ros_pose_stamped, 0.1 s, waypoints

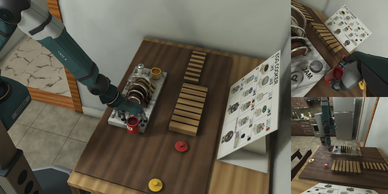R 179 -515 101, 0 0 -100, 20 -98 0, 42, tips 15 17 124, 21 74 125, 4 74 125. Base. Camera -528 -807 1066, 64 22 -73, 32 -95 0
pose: {position: {x: 0.1786, y: -0.5145, z: 0.1008}, orientation: {x: 0.995, y: 0.102, z: -0.002, w: 0.002}}
gripper: {position: 0.0421}
thumb: {thumb_x: 0.0152, thumb_y: 0.0168, thumb_z: 0.1244}
index: {index_x: 0.0213, index_y: 0.0738, index_z: 0.1253}
middle: {middle_x: 0.0043, middle_y: 0.0741, middle_z: 0.1255}
base: {forward: 0.0000, left: 0.0000, turn_left: 0.000}

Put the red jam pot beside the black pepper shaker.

pose: {position: {x: 0.2459, y: -0.5100, z: 0.0919}, orientation: {x: 0.987, y: 0.159, z: 0.000, w: 0.004}}
gripper: {position: 0.0271}
thumb: {thumb_x: 0.0161, thumb_y: 0.0254, thumb_z: 0.1235}
index: {index_x: 0.0209, index_y: 0.0687, index_z: 0.1245}
middle: {middle_x: 0.0046, middle_y: 0.0698, middle_z: 0.1245}
base: {forward: -0.0009, left: 0.0000, turn_left: 0.001}
